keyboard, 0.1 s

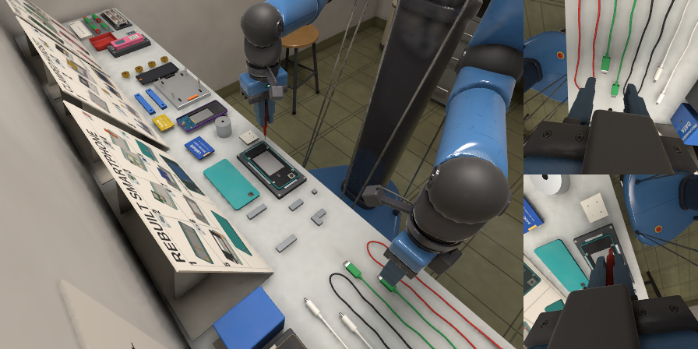R -5 488 568, 0 100 0, 89 0 46, 13. L 222 503 199, 0 100 0, -78 0 -62, 43. Base. Camera 605, -2 78 63, 100 2 0

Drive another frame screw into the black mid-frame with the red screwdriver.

R> a2 w3 q9 x13
